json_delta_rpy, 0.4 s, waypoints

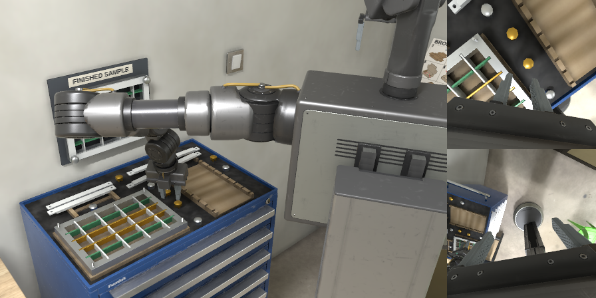R 488 12 497, 0 0 -100, 0 -100 0, 110. L 247 540 67, 29 3 -96, 12 -99 0, 34. Base. Camera -797 114 850, 85 22 -49, 26 -96 3

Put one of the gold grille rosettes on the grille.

{"right": {"position": {"x": 0.3, "y": 0.0, "z": -0.2}}, "left": {"position": {"x": 27.7, "y": -10.8, "z": -19.1}, "rotation": {"roll": 0.4, "pitch": -2.9, "yaw": 6.9}}}
